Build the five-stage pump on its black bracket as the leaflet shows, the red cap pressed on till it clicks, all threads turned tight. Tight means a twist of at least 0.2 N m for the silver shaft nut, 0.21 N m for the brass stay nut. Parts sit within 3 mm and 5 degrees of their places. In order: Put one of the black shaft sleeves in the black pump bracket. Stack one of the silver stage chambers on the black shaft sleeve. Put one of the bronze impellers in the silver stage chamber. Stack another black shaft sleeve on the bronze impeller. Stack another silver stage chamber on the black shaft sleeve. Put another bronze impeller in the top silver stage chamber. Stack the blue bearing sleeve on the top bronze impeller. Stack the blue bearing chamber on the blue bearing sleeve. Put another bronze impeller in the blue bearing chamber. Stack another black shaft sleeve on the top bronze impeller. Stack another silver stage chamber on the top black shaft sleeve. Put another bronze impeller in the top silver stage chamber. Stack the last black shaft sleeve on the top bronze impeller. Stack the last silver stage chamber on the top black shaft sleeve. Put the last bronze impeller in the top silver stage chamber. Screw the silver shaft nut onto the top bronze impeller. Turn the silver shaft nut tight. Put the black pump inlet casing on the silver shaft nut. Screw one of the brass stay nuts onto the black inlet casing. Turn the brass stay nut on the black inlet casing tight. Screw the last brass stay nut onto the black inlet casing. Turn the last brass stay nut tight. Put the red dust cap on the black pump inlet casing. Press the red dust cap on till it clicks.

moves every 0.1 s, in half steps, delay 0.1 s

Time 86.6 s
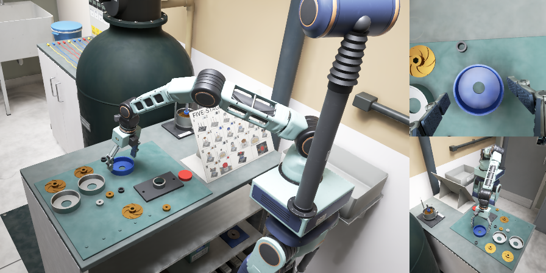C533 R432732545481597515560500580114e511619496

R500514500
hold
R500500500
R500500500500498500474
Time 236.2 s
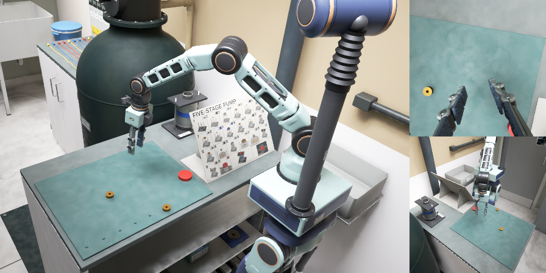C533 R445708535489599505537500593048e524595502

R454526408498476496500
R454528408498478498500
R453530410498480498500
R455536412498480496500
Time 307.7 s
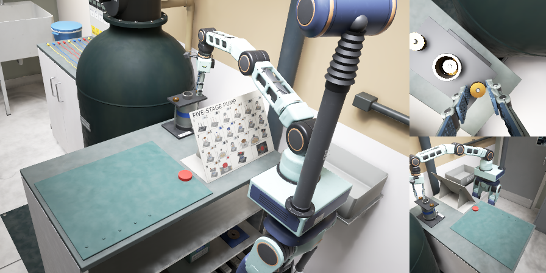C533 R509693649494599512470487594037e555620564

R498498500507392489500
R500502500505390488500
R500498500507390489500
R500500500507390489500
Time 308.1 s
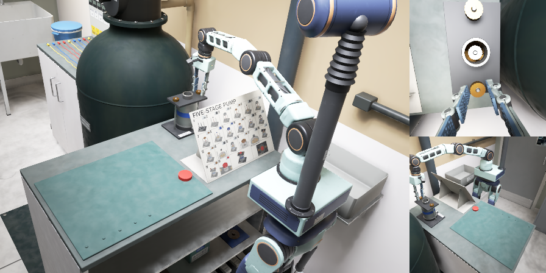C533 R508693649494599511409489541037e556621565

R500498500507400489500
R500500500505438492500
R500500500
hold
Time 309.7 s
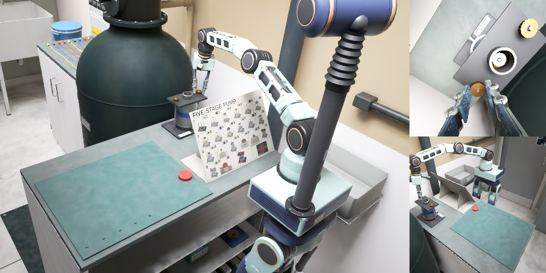C533 R508693649494599512400495493029e557620565

R500500500493592511500
R498500500495608512500
R498500500495608512500
R500500500493608513500
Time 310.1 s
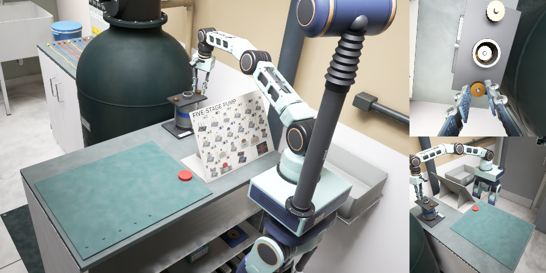C533 R508693649495599512418489556030e555621564

R500502500493608513500
R500502500495610514500
R500502500495608512500
R500502500495608512500
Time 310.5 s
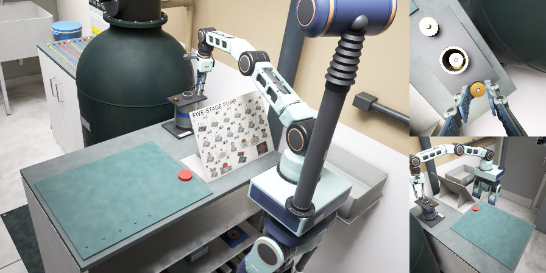C533 R508693649494599512487488598030e555621564

R500502500493610511500
R500500500493610513500
R500500500493608513500
R500500500493608511500
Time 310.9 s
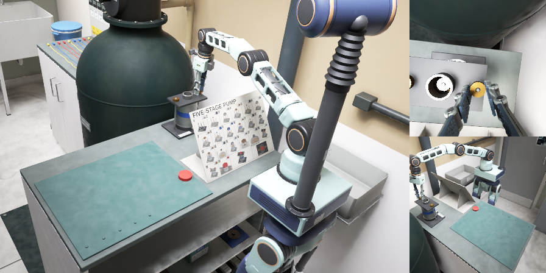C533 R508693649494599512565495576030e553620563

R500500500493608511500
R500500500493608511500
R500500500493610513500
R500500500495608514500
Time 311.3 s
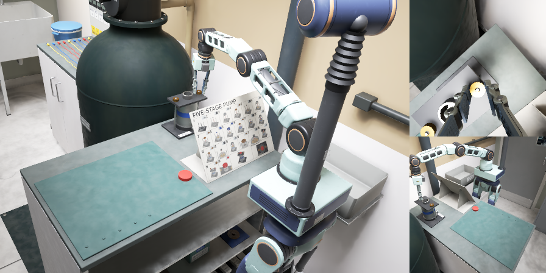C533 R508693649494599512599504514030e552621562

R500500502495610514500
R500500502493610513500
R500500502493608513500
R500500502495610514500
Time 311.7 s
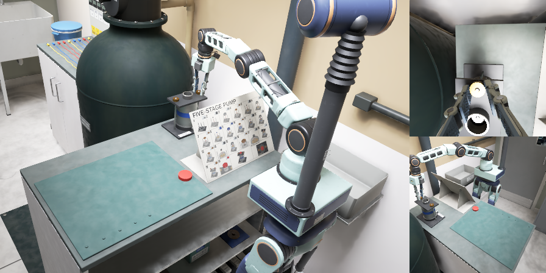C533 R508693649494599511569512429030e551622562

R500500500495608512500
R500500500495610512500
R500500500493608511500
R500500500493610511500
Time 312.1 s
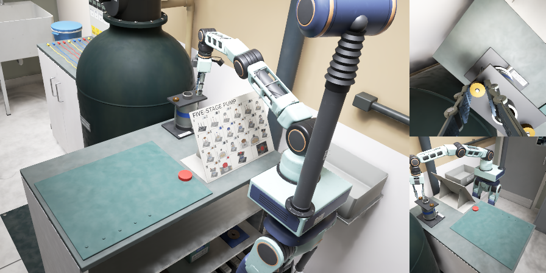C533 R508693649494599512492511401029e549622561

R500500500495600512500
R500498500497562506500
R500498500498520502510
R500498500500504500508
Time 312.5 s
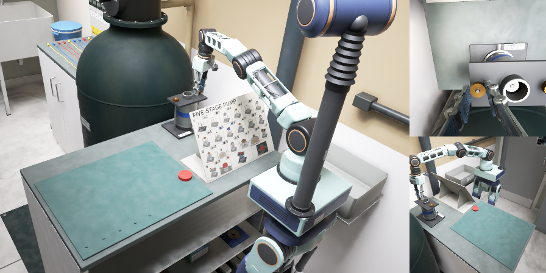C533 R508693649494599511438505421029e549622561

hold
hold
R500502502500490500500
R500500500502452496500
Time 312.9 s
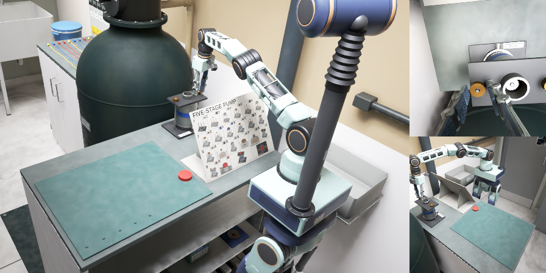C533 R508693649494599512438506421037e549622561

R500500500505414490500
R500500500507396489500
R502502500507392489500
R502500500507392489500
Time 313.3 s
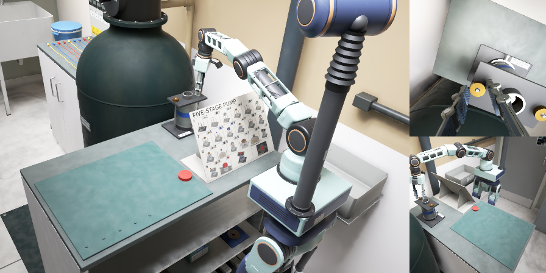C533 R508693649494599512499512401037e550621561

R500500500507392487500
R498500500507392487500
R498500500505392488500
R500500500505390488500
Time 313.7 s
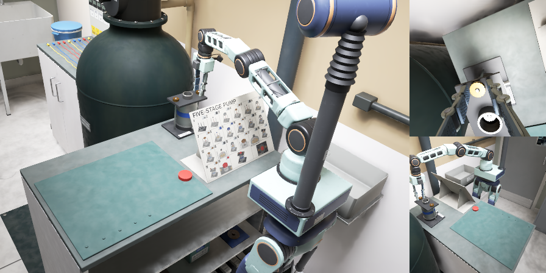C533 R508693649494599512574512434037e551621562

R502500502507394489500
R500500500507392489500
R500500498505392488500
R500500500507392489500
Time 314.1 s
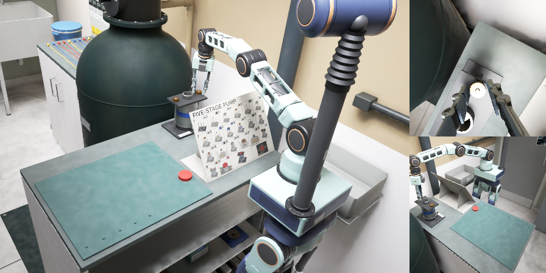C533 R508693649494599512599505510037e553621563

R500500500507390489500
R500498500507390487500
R500500500507390487500
R500502500505394488500
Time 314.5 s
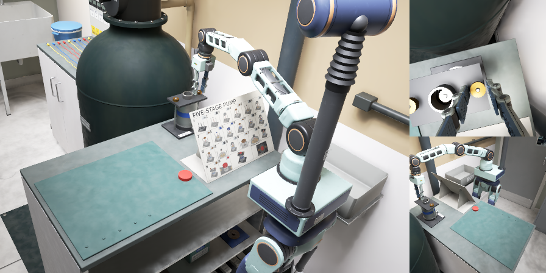C533 R508693649494599512559494581037e554621563

R500500500505394488500
R500500500507392489500
R500498500507390489500
R500500500507390489500
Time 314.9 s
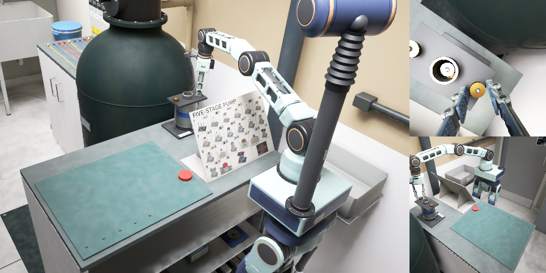C533 R508693649494599511480488597037e555621564

R500502500507392489500
R500500500507390487500
R500500500507390487500
R498500500507392489500
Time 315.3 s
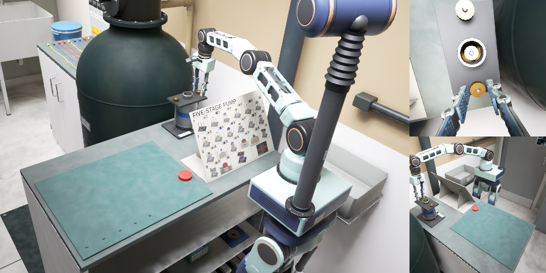C533 R508693649494599512414489550037e556622565

R500500500507400491500
R502498500504438494500
hold
R500500500500498498500
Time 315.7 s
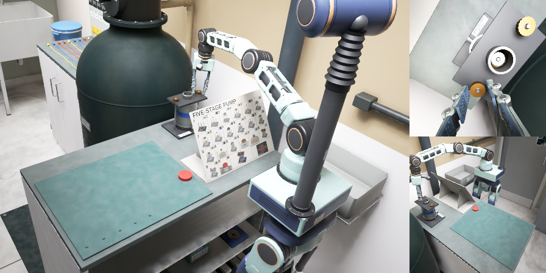C533 R509693649493599512400494494037e558620565

R498502500500500498488
hold
hold
hold
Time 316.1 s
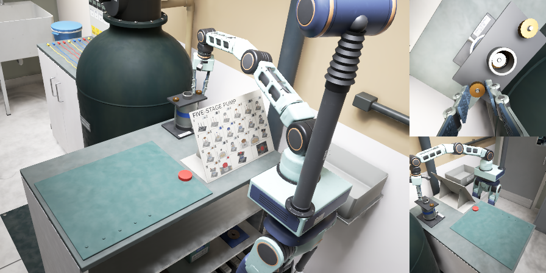C533 R508693649494599512400495493030e557621565

hold
R500498500500500502493
R500498500500500502504
hold
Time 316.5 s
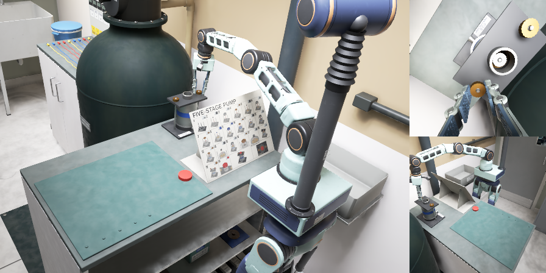C533 R508693649494599512400495493029e557621565

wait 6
R498496500
hold
hold
R498496500497546506500
R500496500495592512500
R500498500495606514500
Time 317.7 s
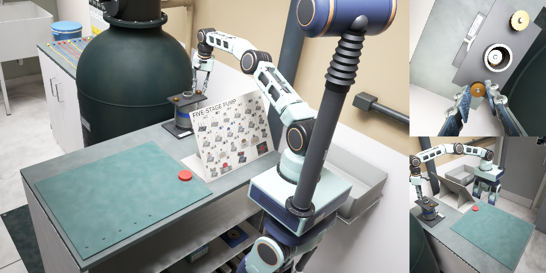C533 R508693649494599512404491527030e557621565

R498498500493610513500
R498498500493610513500
R498498500495610514500
R498498500495606512500
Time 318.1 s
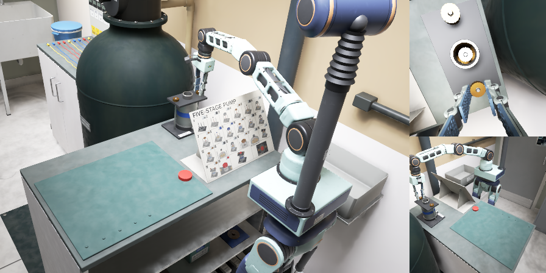C533 R509693649494599512457487589030e555621564

R498498500493608511500
R498498500493610513500
R498498500495608514500
R498498500495608512500
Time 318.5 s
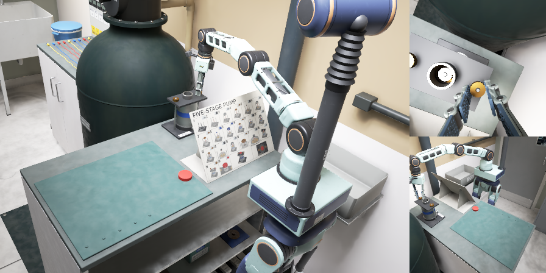C533 R508693649494599512538492592030e554621563

R498498502493610511500
R500498500493608513500
R500500500495608514500
R500500500495610512500
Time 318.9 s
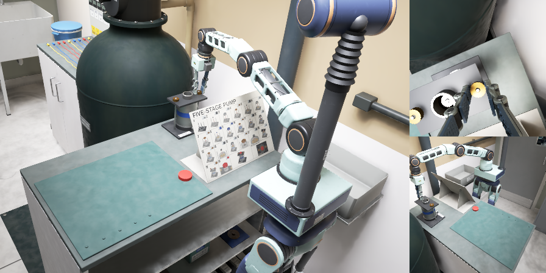C533 R508693649494599512594502535030e553621563

R500502500493610511500
R500502500493610513500
R500502500493610515500
R498502500493610513500
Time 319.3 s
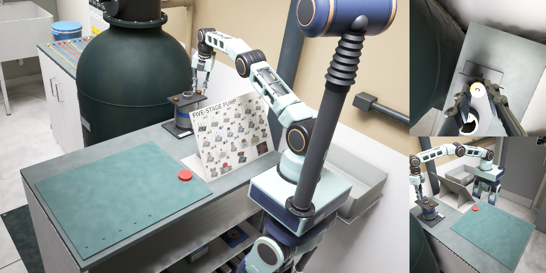C533 R509693649494599512588511454030e552621562

R498502500493608513500
R498502500495608514500
R498502500495610514500
R498500502495608512500
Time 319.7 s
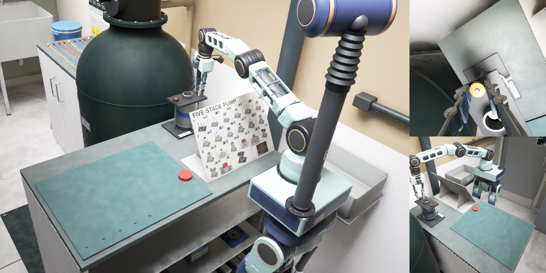C533 R508693649494599511524513404030e550621561

R498500502493608511500
R500500502493608511500
R500502502495602512500
R500502500497564508500
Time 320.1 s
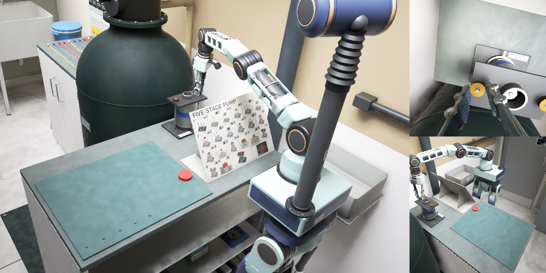C533 R508693649494599511446506416029e549622561

R500502500500522502510
R500502500500504500508
hold
hold
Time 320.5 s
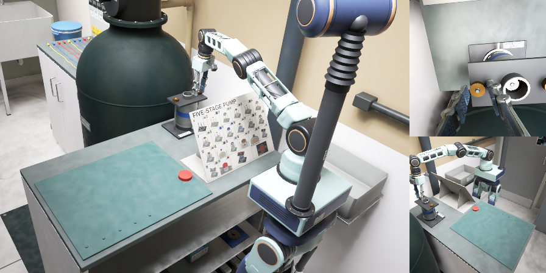C533 R508693649494599512438505422037e549621560

R500498500500492498500
R500500500503454494500
R500500500505412490500
R502500502507394489500
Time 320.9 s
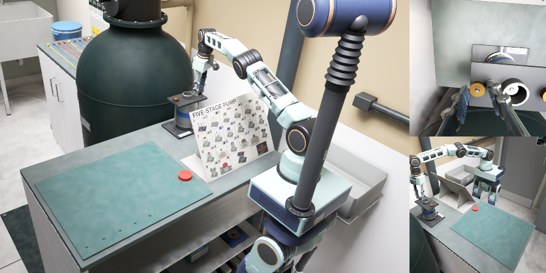C533 R508693649494599512468509406037e549622561

R502500502507390489500
R500500500505392488500
R500500500505392488500
R500500500507394489500
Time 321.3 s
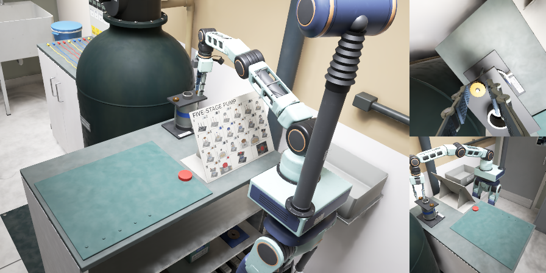C533 R508693649494599511549513414037e551622562

R500500500507392489500
R500500500507390489500
R500500500507392489500
R500500500507392487500
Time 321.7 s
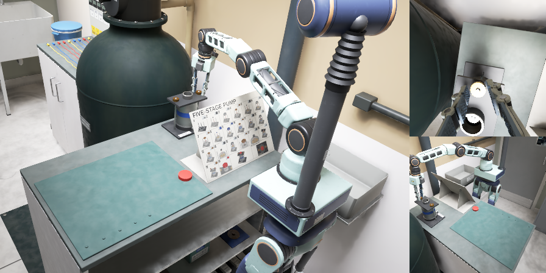C533 R508693649493599512597509479037e552621562

R500500500507400489500
R500502500503438492500
R500500500500478498500
hold
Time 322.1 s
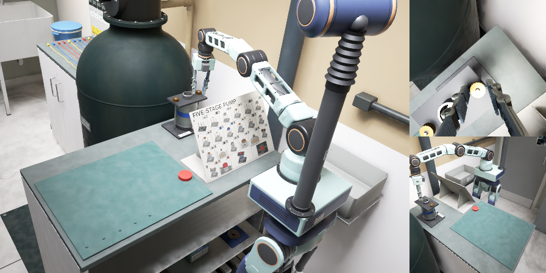C533 R508693649494599511596503527037e553622563

R500498500500500500481
hold
hold
hold
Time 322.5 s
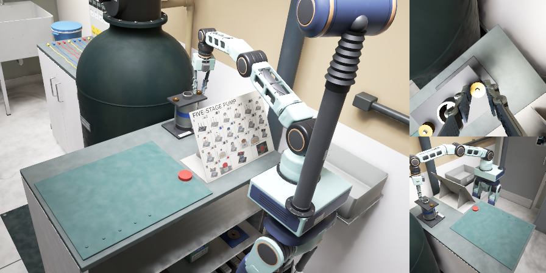C533 R508693649494599511596503528029e553622563

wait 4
R498502500
hold
hold
R498502500497546506500
R498502500495592510500
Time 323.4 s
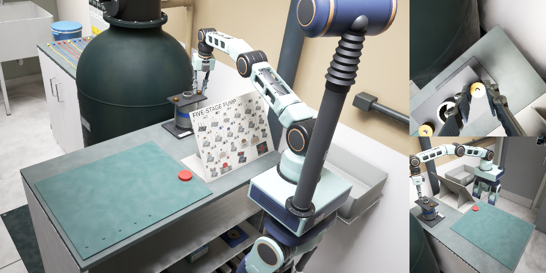C533 R508693649494599512599504514028e553622563

R498502500493608513500
R498502500493610515500
R498502500495610516500
R498502500495610514500
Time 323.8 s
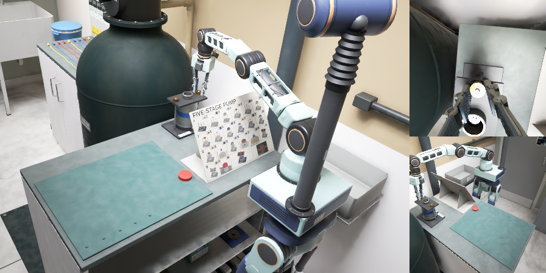C533 R508693649495599511576511436029e551622562

R498502500495608514500
R498502500495608514500
R498502500495610514500
R498502502493606513500
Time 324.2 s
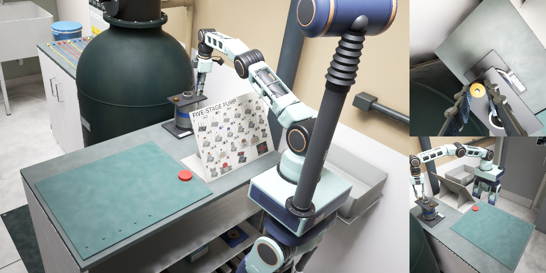C533 R508693649495599512505512401029e550622561

R500500500502458496500
hold
R500500500504452494500
hold
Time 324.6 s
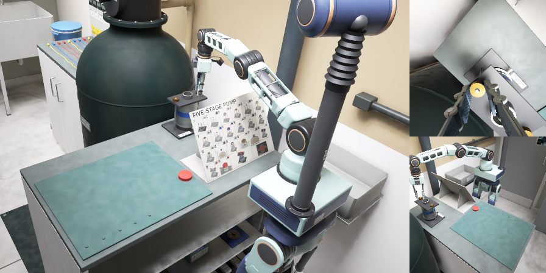C533 R508693649495599511522512403029e550622562

hold
R500500500500510502500
R500500500500522502500
R500500500500526504500
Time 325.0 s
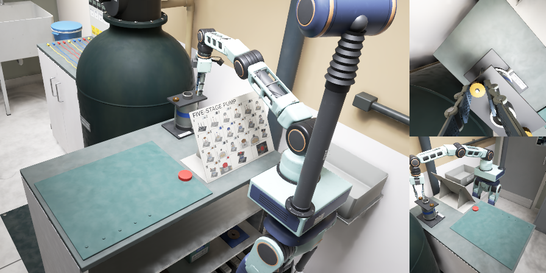C533 R508693649495599511515512402029e550622562

R500500500500526504500
R500500500500518504500
hold
hold
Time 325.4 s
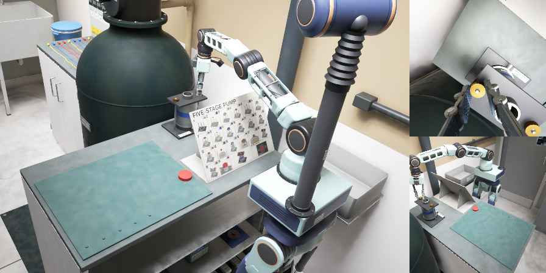C533 R509693649495599511504512401029e550622561

R498500500500504502513
hold
hold
hold
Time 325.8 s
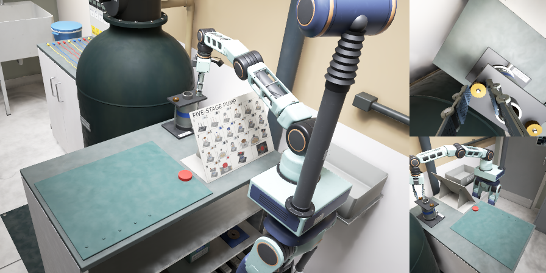C533 R509693649496599511503511401040e550623562

hold
hold
hold
hold
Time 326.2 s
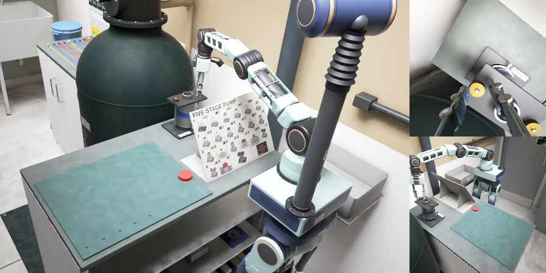C533 R508693649495599511502512401042e550622561

hold
hold
R500480500
R498460498500498500500
R489456485500486498500
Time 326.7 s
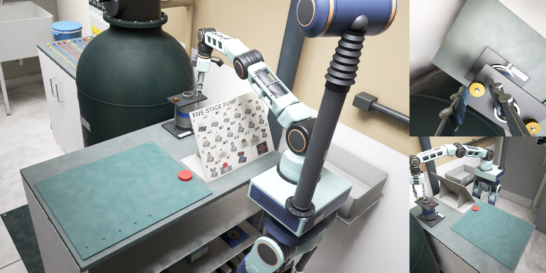C533 R508690649494599511502511401042e550621561

R480470472500472498500
R473480468500466498500
R472486470498466496500
R470490473498466496500
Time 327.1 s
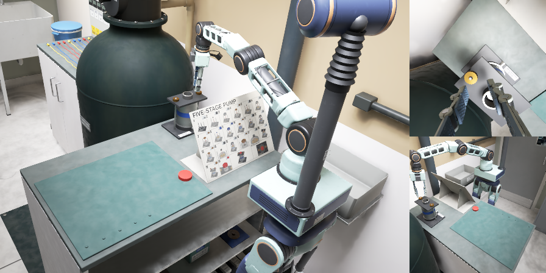C533 R504684643494599510523511403042e548616558

R470492475498466498500
R472492476500466498500
R472494476500466496500
R470498473500464496500
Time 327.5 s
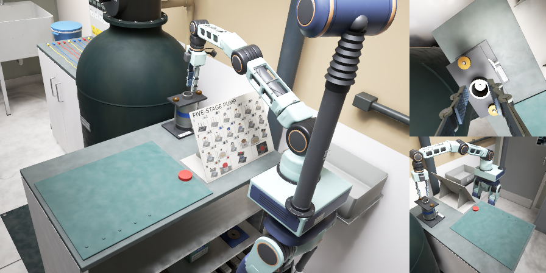C533 R497682637494599508548510413042e545615556

R472502476500466498500
R472504478500466498500
R468508475500464496500
R464512477500464496500
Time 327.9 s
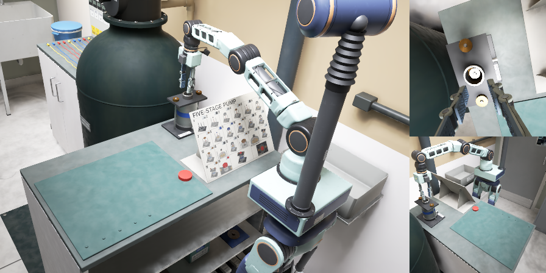C533 R491683632495600507570509429042e543615553

R464512479500466498500
R465520483500472498500
R471528486500478498500
R483532492500488500500
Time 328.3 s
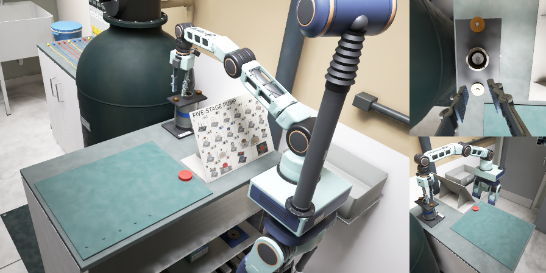C533 R483687627495600506585507448042e539620553

R494530497
R500526500
R498520500
hold
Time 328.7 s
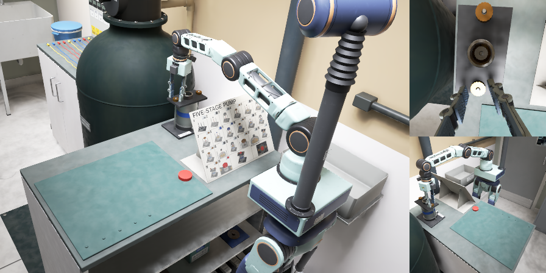C533 R482693627495600506587507450042e538621553

R500502500
R502500500500500500476
hold
hold
